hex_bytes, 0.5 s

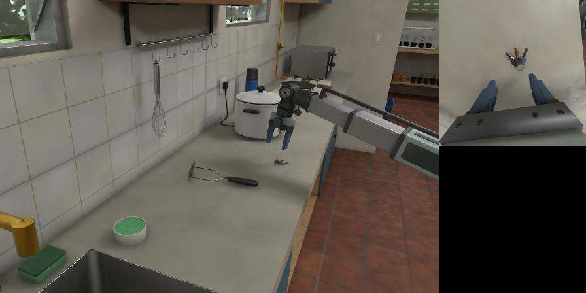R 255 533 1340, -15 99 -2, 76 10 -64, 67. Camera 627, 1 38 92, 100 -3 0

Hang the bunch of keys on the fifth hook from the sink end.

8C88C3A666DF91E7E848E
